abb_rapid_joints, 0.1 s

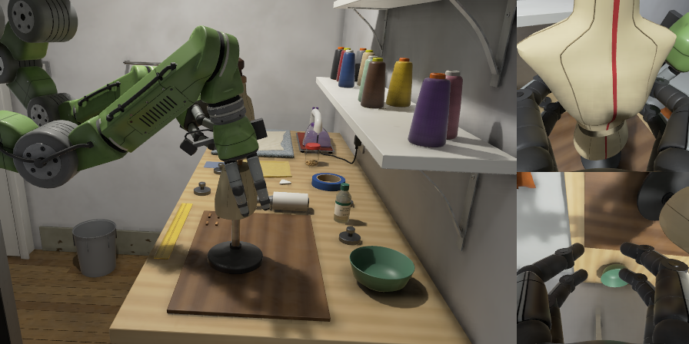R joints 6 -12 74 67 122 148 25, 542 -240 1123, 29 0 -96, 0 100 0, 41, tips 19 -29 146, 18 28 147, -18 28 147, -18 -28 147. L joints -30 -49 83 81 22 -51 95, 523 -91 1202, 77 -57 -30, -60 -80 0, 85, tips 18 52 147, 18 -48 146, -18 -46 146, -18 46 146. Torso joints 824. Base. Camera 460 -918 1410, 12 94 -33, 99 -12 4
T_ROB_R: MoveAbsJ [6.3,-11.7,73.7,67.3,122.3,147.6,25.2], vmax, fine, tool0;
T_ROB_R: g_MoveTo 41.0;
T_ROB_R: Set_thumb [18.8,-28.7,146.1];
T_ROB_R: Set_index [18.4,28.3,146.6];
T_ROB_R: Set_middle [-18.4,28.2,146.9];
T_ROB_R: Set_ring [-18.4,-28.1,146.8];
T_ROB_L: MoveAbsJ [-30.2,-48.9,82.9,81.4,22.0,-50.7,95.0], vmax, fine, tool0;
T_ROB_L: g_MoveTo 84.6;
T_ROB_L: Set_thumb [18.1,52.4,146.5];
T_ROB_L: Set_index [18.4,-48.1,146.4];
T_ROB_L: Set_middle [-18.4,-45.5,145.7];
T_ROB_L: Set_ring [-18.4,46.0,146.0];
Set_torso [824.4];
Set_base [0.0,0.0,0.0];

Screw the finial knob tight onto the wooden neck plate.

T_ROB_R: MoveAbsJ [6.3,-12.2,74.9,66.6,122.9,146.9,25.8], vmax, fine, tool0;
T_ROB_R: Set_index [18.4,28.9,146.8];
T_ROB_R: Set_middle [-18.4,28.1,147.0];
T_ROB_R: Set_ring [-18.4,-27.8,146.0];
T_ROB_L: MoveAbsJ [-30.2,-47.7,81.3,82.2,22.6,-51.3,94.9], vmax, fine, tool0;
T_ROB_L: g_MoveTo 70.1;
T_ROB_L: Set_thumb [18.4,13.8,141.6];
T_ROB_L: Set_index [16.4,3.4,130.5];
T_ROB_L: Set_middle [-20.4,7.4,128.7];
T_ROB_L: Set_ring [-20.4,-4.1,128.2];
Set_torso [821.5];
Set_base [0.1,0.0,0.0];
